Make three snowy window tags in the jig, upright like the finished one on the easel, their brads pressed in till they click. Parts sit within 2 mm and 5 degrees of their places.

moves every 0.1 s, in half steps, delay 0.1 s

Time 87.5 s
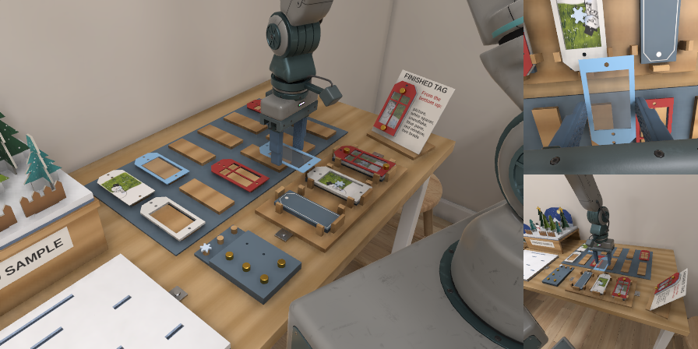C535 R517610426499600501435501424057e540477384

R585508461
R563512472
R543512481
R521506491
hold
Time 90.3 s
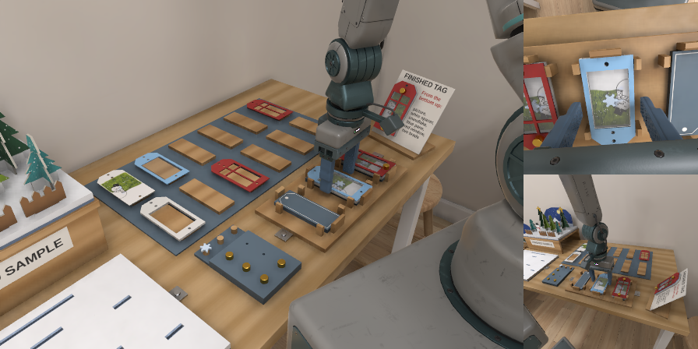C535 R537616417500600502435501424069e549475386

R484470545
R474478569
R469486587e486524523
R464494598e482534534
R464498598e484540539
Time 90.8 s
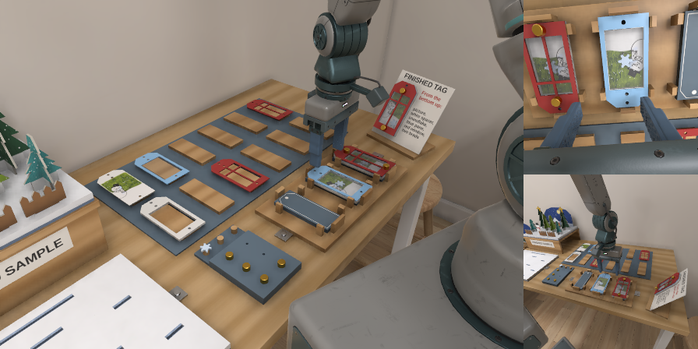C535 R532610430500600502435501424069e549477387

R464500598e486546540
R466502598e486550540
R464502598e485554541
R465502596e485558541
R465500596e483564541
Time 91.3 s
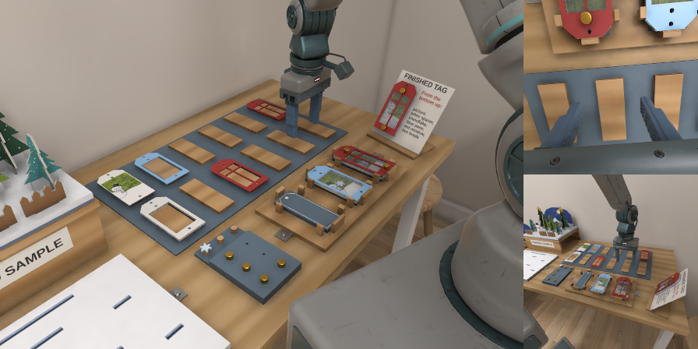C535 R522610459500600501435501424069e544492400

R464500598500502500500
R464502598
R464506598
R467512590
R470516578
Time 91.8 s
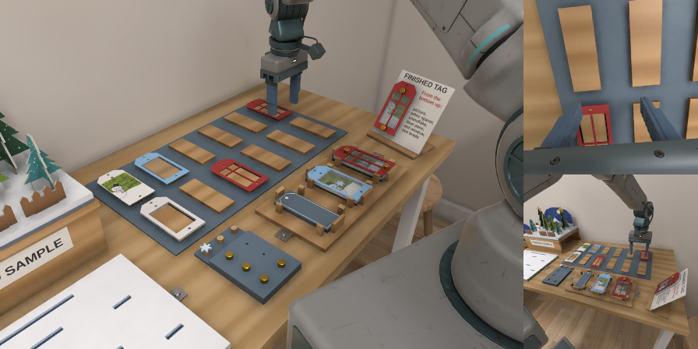C535 R514611481500600500434500425069e540510409

R478518558
R484516539
R492508520
hold
hold
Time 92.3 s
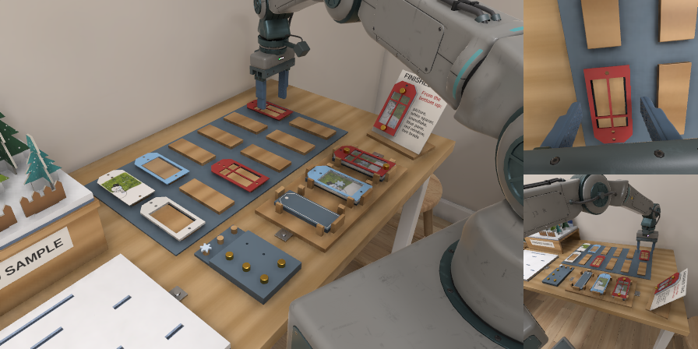C535 R509615495500600501434500425069e538532415

hold
R502512501
R502526501499498502500
R502530501
R500524500
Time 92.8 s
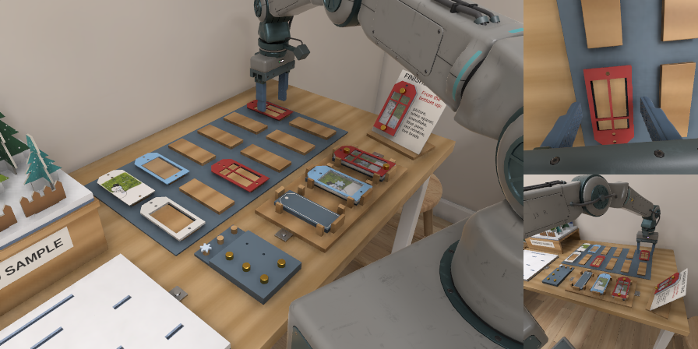C535 R509617495499600501435500424069e538534415

R500512500
R500504500
hold
hold
R500500500500500500486
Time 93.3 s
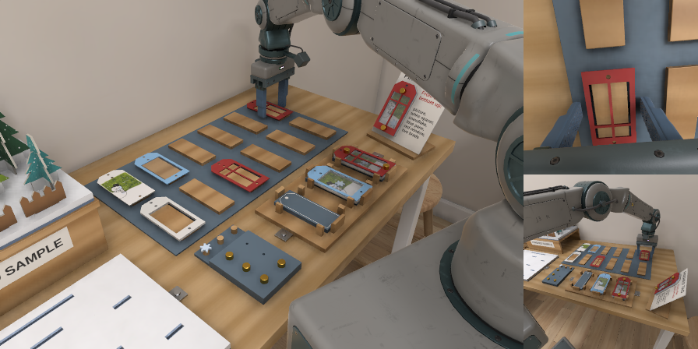C535 R509620495499600501435500424069e538536415

hold
hold
hold
R500494500500500500497
R500484500
R505470489
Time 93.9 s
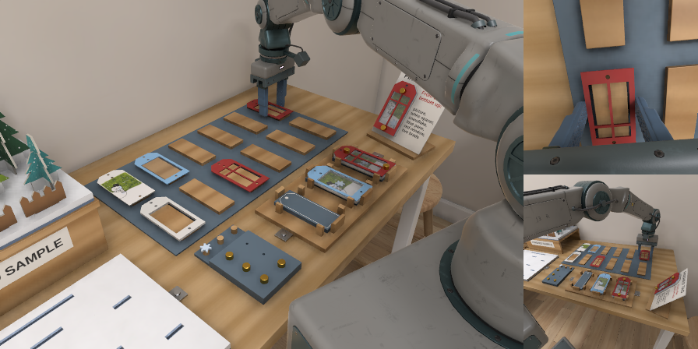C535 R509619495499600501435500424057e538535415

R511460472
R522458446
R530466422
R537478405
R540490398
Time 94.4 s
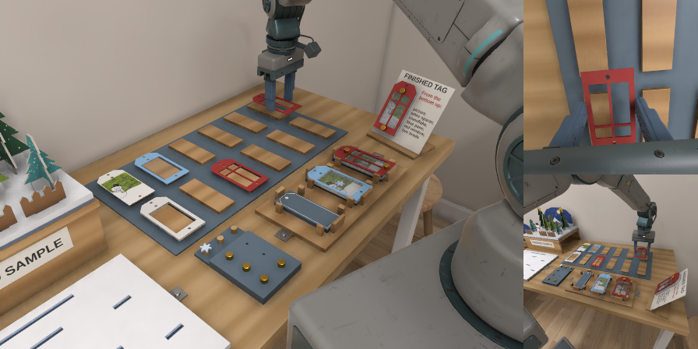C535 R514611482499600501435500424056e540513410

R541498396
R541500396
R540500398
R540500398
R538498397
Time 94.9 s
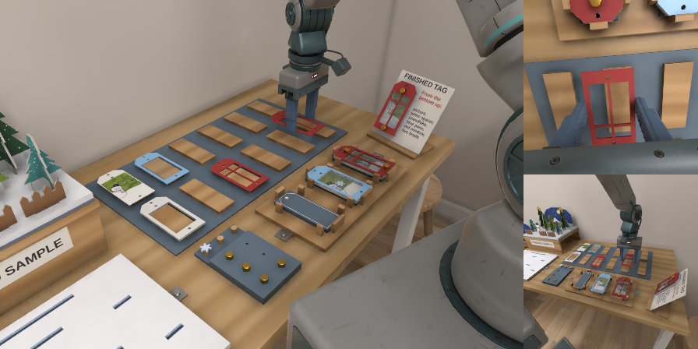C535 R524610456499600501435500424056e545490399

R538498397
R539500399
R539502399
R538502403
R535504410
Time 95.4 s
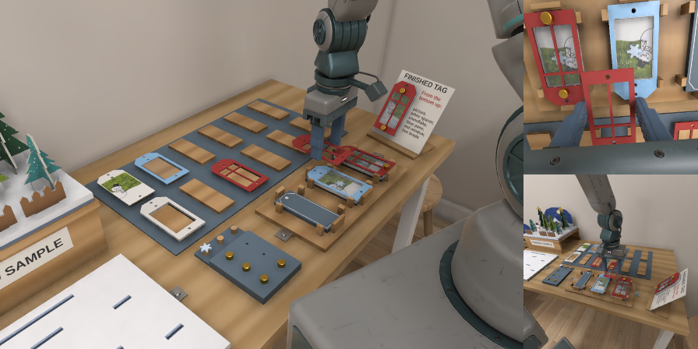C535 R534610429499600501435500424056e550477388

R527506429498500499500
R519508449
R512508470
R505504487
hold
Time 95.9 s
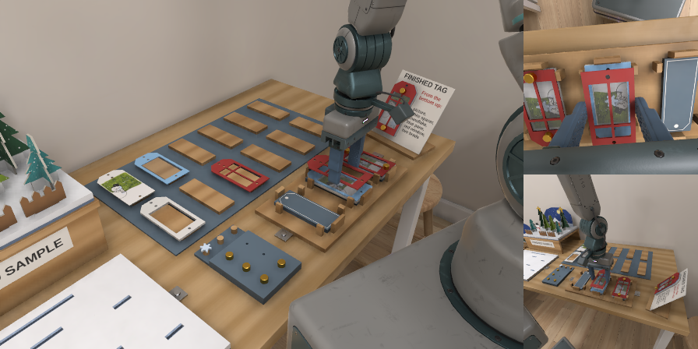C535 R540612415499600501435500424056e552472383

R500500500
hold
R500506500
R500514500
R500520500
R500520500
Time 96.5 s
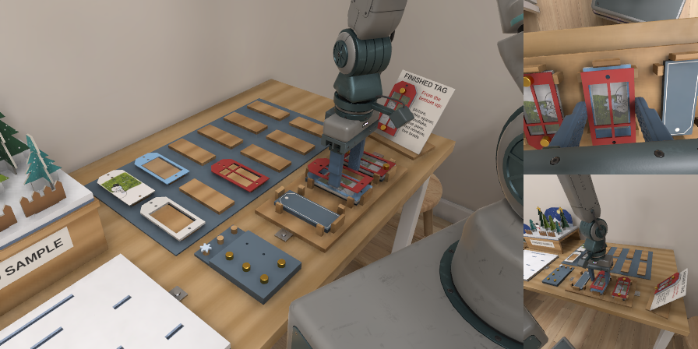C535 R540614414499600500435500424056e551473384

R500516500
R500512500
hold
R500502500
hold
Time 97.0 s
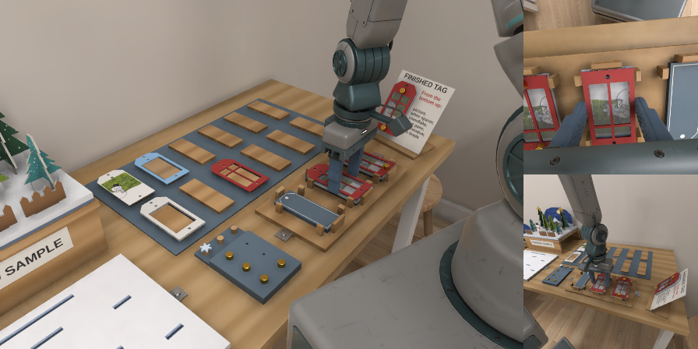C535 R540617415499600500435500424056e551476387

hold
R500500500500500500508
hold
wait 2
R500498500
R500488500
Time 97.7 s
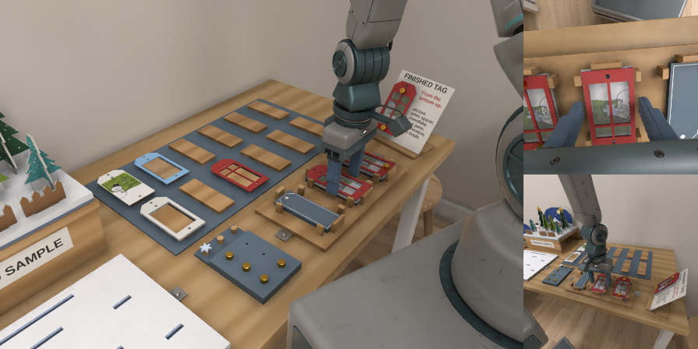C535 R540617415499600500435500424064e551476387

R497478497
R486470477
R471470454
R453478431
R442486416501502498500
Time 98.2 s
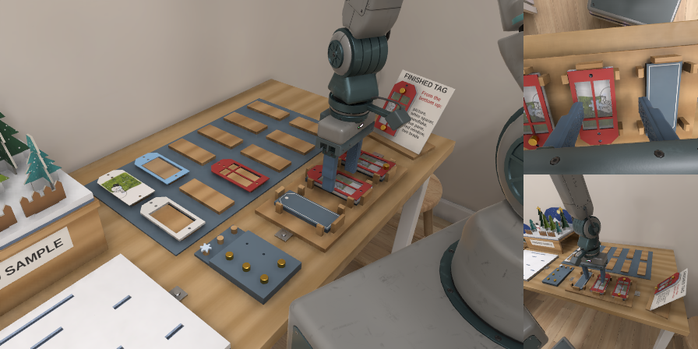C535 R536611408499600501435500424064e549471381

R437494405
R436498404
R437500405
R439502408
R443504414500500500500
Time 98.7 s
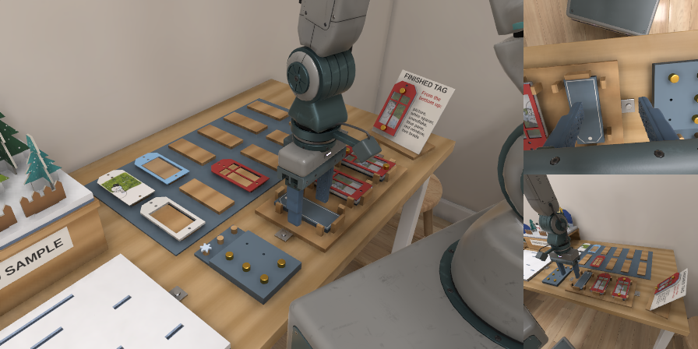C535 R517610381500600501434501424064e532467363

R449508425
R463512444
R475512461
R486508481
R496502494
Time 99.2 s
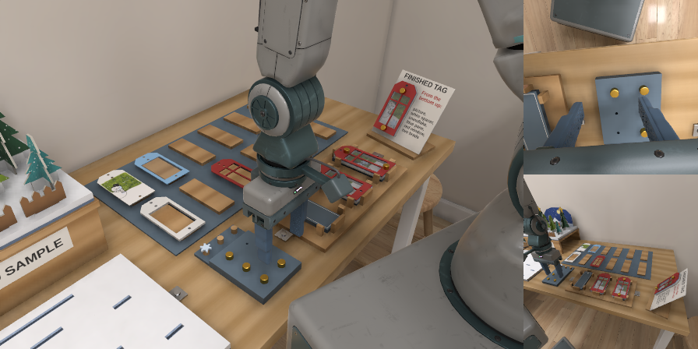C535 R508613368500600501434501424064e524468355

R500500500
hold
R500500500500500500460
R500504500
R501508498
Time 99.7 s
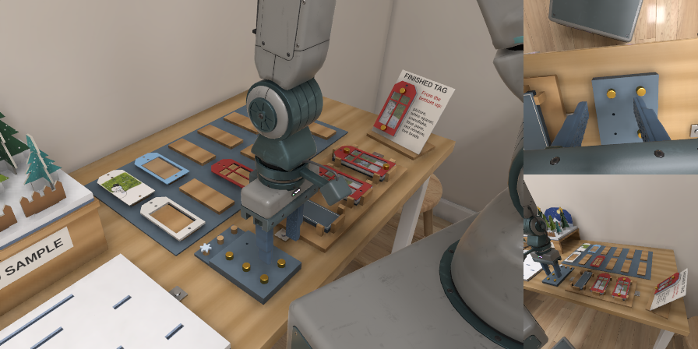C535 R508613367500600501434500424038e523468355

R501512498
R503516497
R503520499
R500520500
R500518500
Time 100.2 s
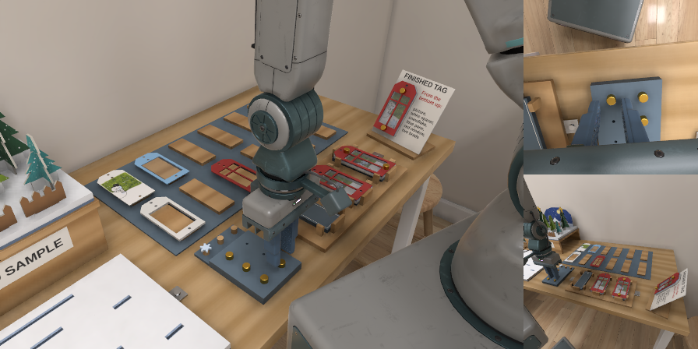C535 R508617367500600501434500424024e520471357

R501516498
R500510500
hold
hold
hold
R501500498500500500476
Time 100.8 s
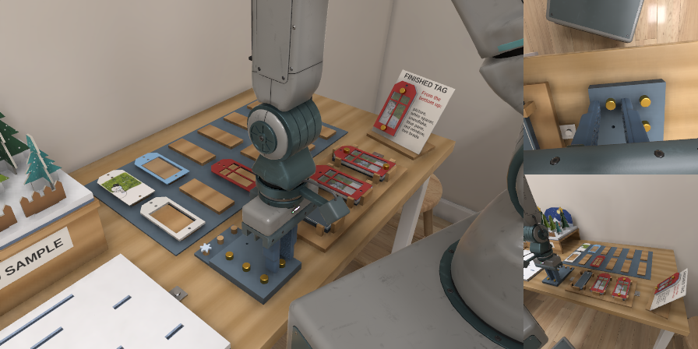C535 R508620367500600501434500424024e518474360

hold
hold
hold
R501488503
R501470503
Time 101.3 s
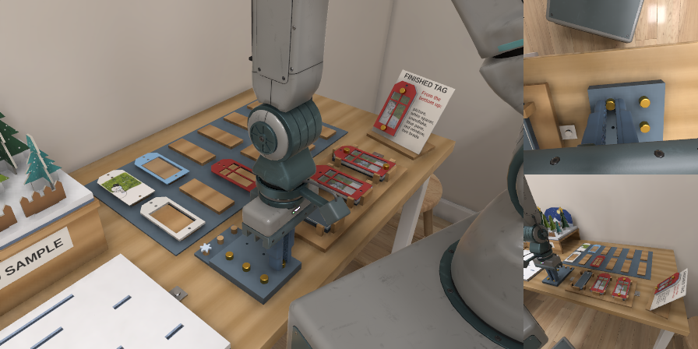C535 R508620367500600501434500424010e518474359

R504456510
R510456528
R519464553
R527474576
R533484589
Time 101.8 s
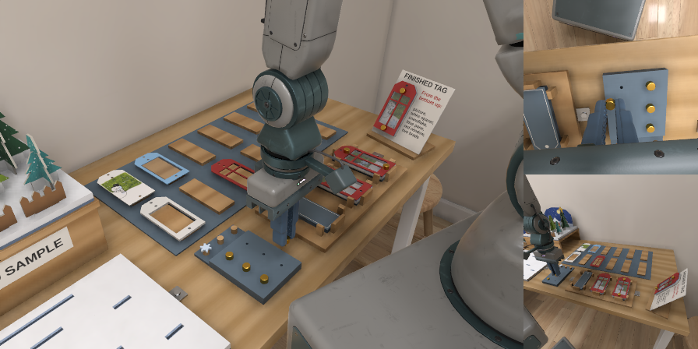C535 R510610373500600501435500424010e527467357

R534492596
R536498597
R537500595
R537502595500498500500
R534504596
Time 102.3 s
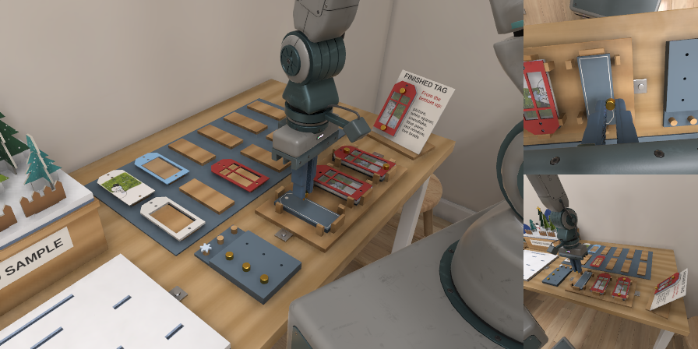C535 R521608400500600501435500424010e540469372

R532506591
R530510584
R526514567
R517514548
R508510527
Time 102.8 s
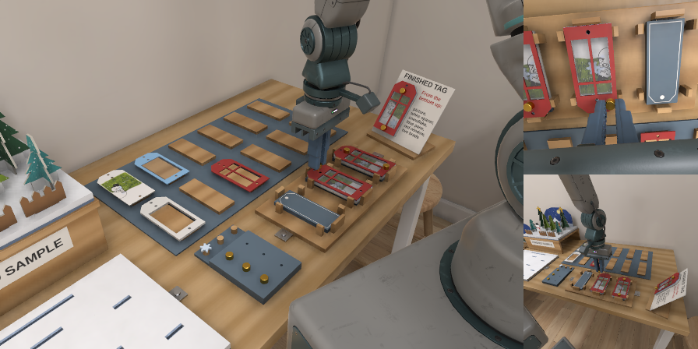C535 R528610420500600500435500424010e545474382

R504506510
hold
hold
hold
R500506500
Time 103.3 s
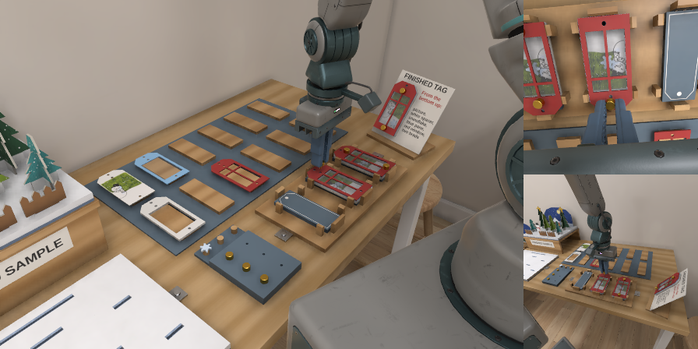C535 R529612423500600501435501424010e545476385

R500512500
R500516500
R501516498
R500514500
R500512500
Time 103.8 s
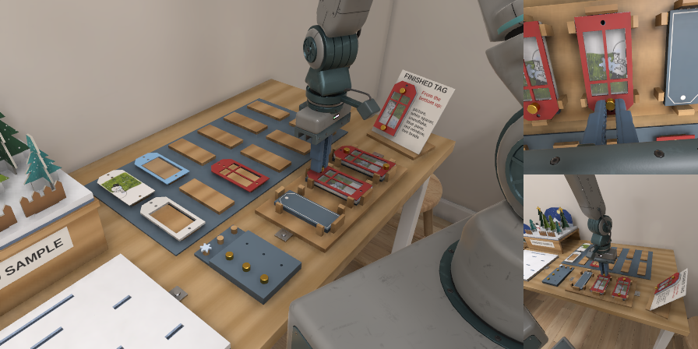C535 R529615423500600501435501424010e544478387

hold
hold
hold
R500500500
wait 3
R500500500500500500510
hold
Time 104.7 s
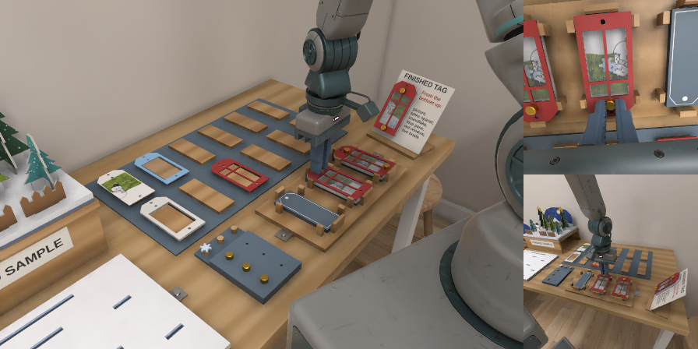C535 R529616423500600501435501424015e544478387

hold
hold
R503496499
R503488497498500499500
R506484496
hold
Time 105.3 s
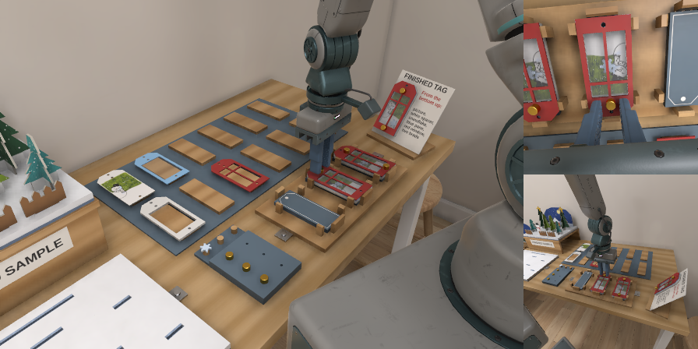C535 R530614423500600500435500424020e545477386

hold
hold
R500500500500500500486
hold
hold
hold
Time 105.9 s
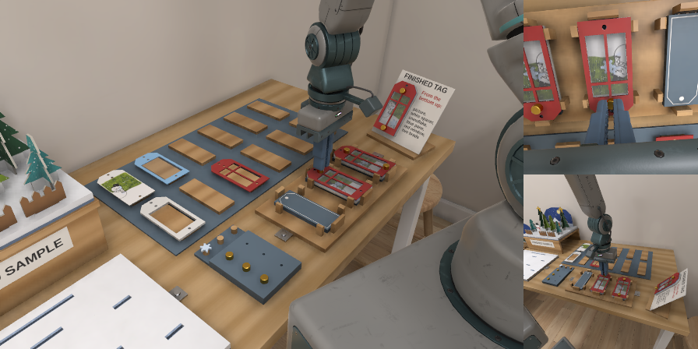C535 R530613423500600500435500424003e545477386

R500502500
R501510498
R500516500
R500518500
R500524500
R500526500
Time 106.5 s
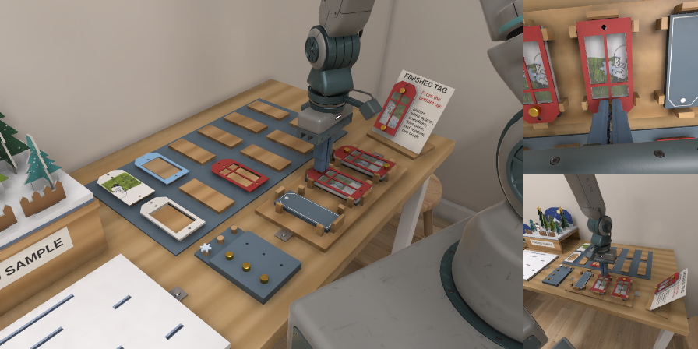C535 R530615423500600500435500424003e545477387

R500528500
hold
R500522500
R500508500
R500498500
hold
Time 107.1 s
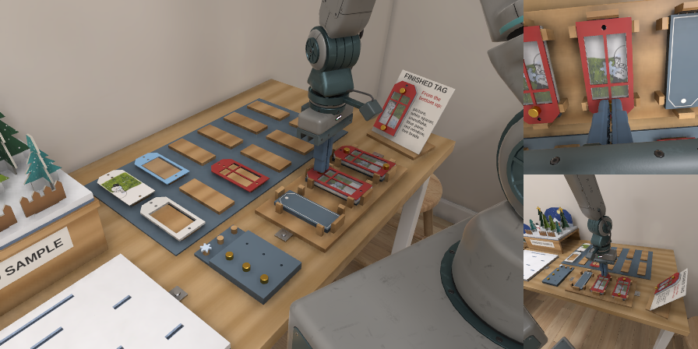C535 R530615423500600500435500424003e545477387

R500498500
hold
hold
R500492500500500500521
R497484497
R484480476
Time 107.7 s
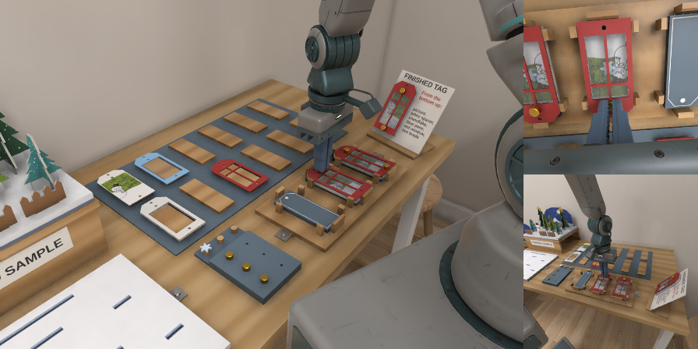C535 R530614423500600500435500424017e545477386

R470482451
R456488428
R447494413
R441496407
R441498407
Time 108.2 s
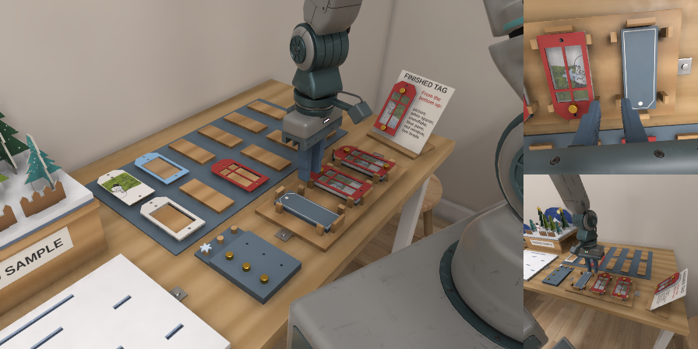C535 R522610409500600500435500424024e540472377

R443498407500502500500
R443500407502502501500
R442500405
R443502407
R448506416
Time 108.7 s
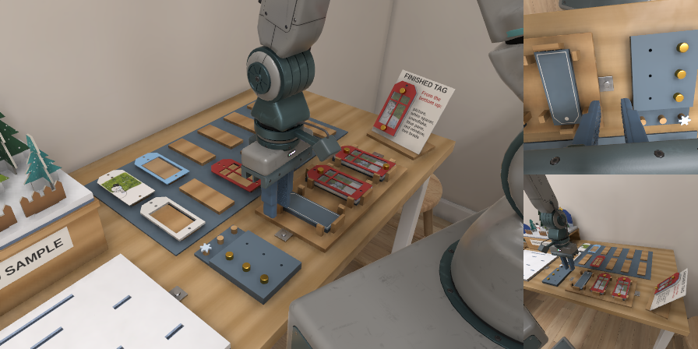C535 R506610384500600501435501424024e527469361

R455510425
R465512442
R477512462
R488508482
hold
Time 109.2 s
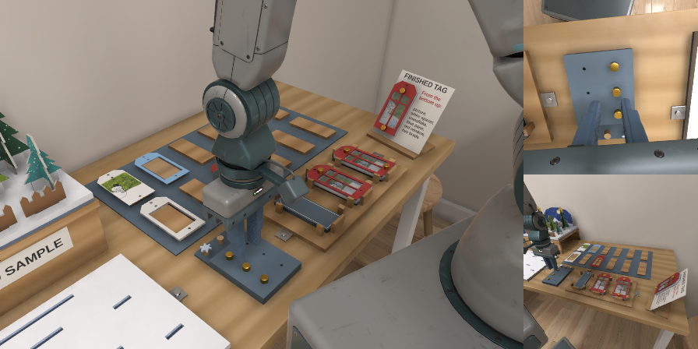C535 R495612366500600501435501424024e518470351

hold
hold
R501516498
R502530496502500501500
R500534496
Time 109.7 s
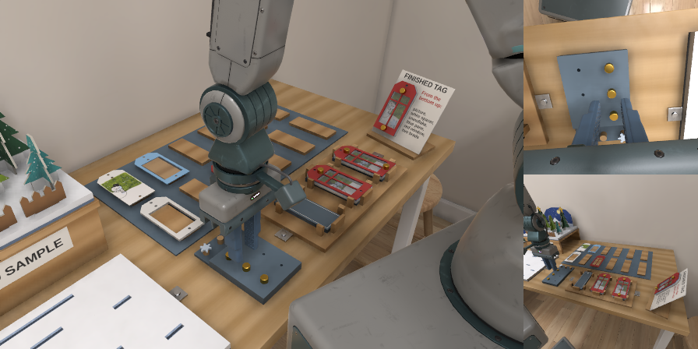C535 R495615365500600501434500424024e515473352

R500526496
R501516498
hold
hold
hold
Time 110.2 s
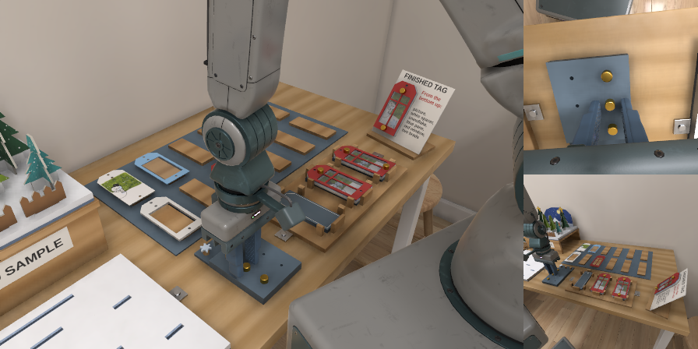C535 R495620365499600501434501425024e512476353

R500498500500500500476
hold
R500500500
hold
R500490500
R500470500
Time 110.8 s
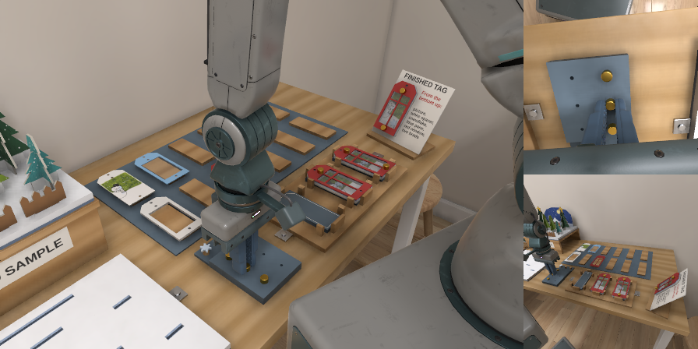C535 R495620365499600501434501425010e512476353

R510456508
R527454524
R549462544
R571472559498500499500
R582484568
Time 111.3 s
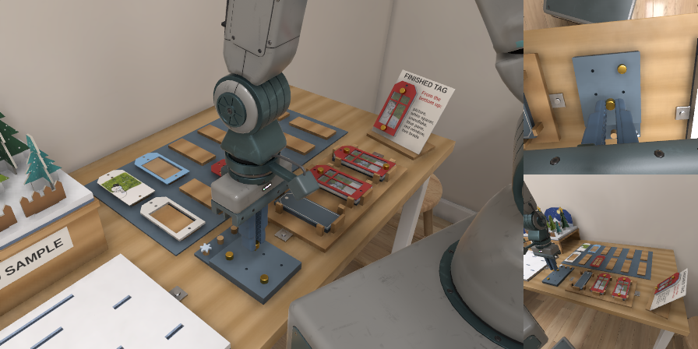C535 R500610369499600502435501424010e522468352

R587494573
R586498574
R586500574500500500500
R586502574
R586504574
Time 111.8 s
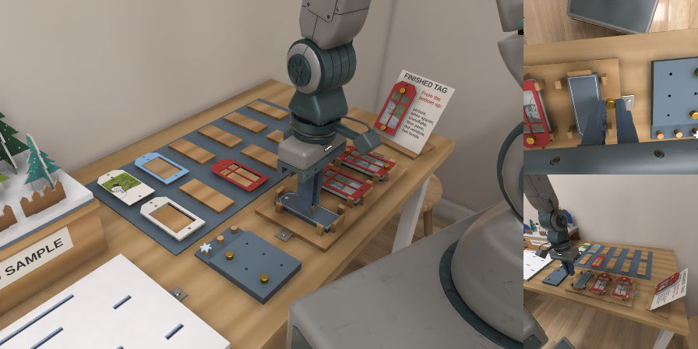C535 R523608389499600501435500424011e539466366

R581506570
R575510565
R560514553500498500500
R543516537
R526512521
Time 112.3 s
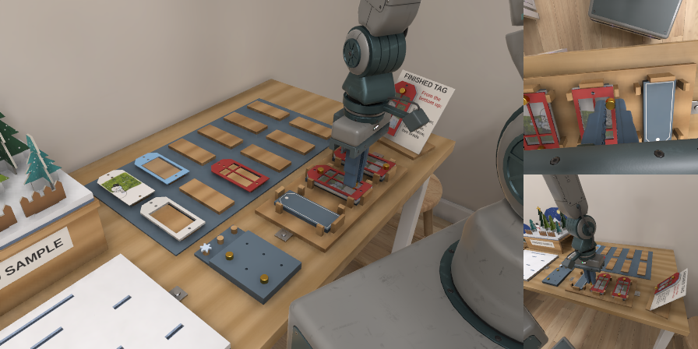C535 R544610407499600501435500424011e556469380

R510506508
hold
hold
hold
R500504500
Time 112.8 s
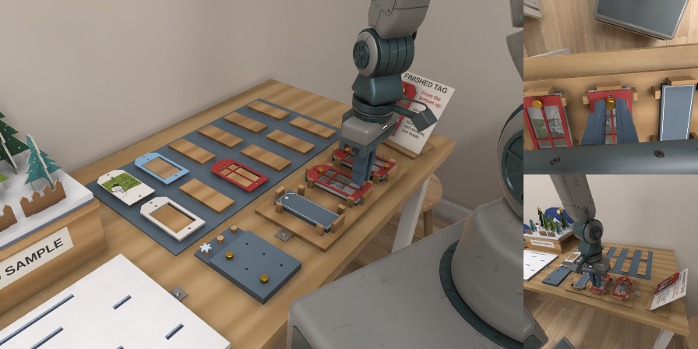C535 R546612409499600501435500424011e556470381

R500510500
R500516500
R500516500
R500514500
R500510500
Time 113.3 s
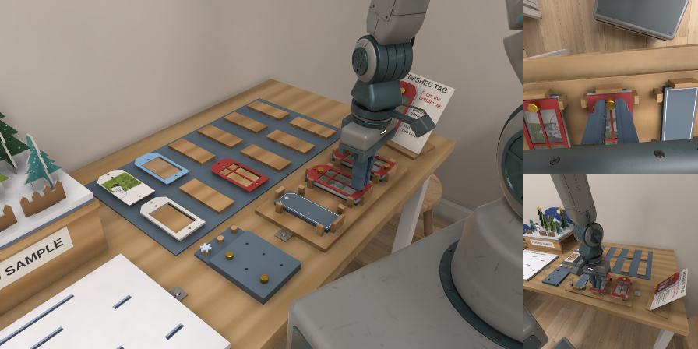C535 R546614409499600501435500424011e555472384

R500506500
hold
hold
R500500500
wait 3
R500500500500500500510
hold
